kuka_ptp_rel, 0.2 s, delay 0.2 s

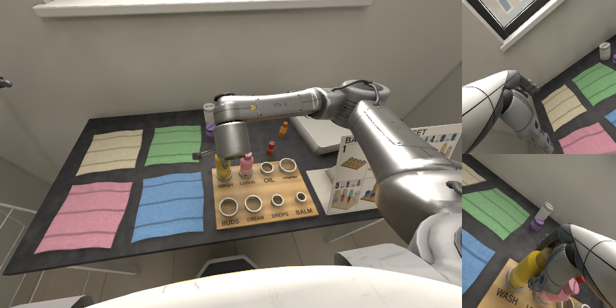R joints 71 39 -69 124 -138 97 -87, 492 -30 139, 0 0 -100, 100 0 0, 46, tips 13 18 134, 26 81 136, 7 80 136, -11 46 60. L joints 20 86 18 128 85 -94 42, 498 456 427, 0 0 -100, -100 0 0, 104, tips 9 10 133, 25 -112 135, 7 -113 135, -11 -113 131. Torso joints 738. Base. Head -8 52. Camera 129 -8 629, 61 -9 -79, -14 -99 0

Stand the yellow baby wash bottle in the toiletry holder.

R: PTP_REL {A1 -0.37, A2 -0.21, A3 -0.45, A4 -0.24, A5 -0.64, A6 -0.29, A7 0.09}
R: GRIP(31.1)
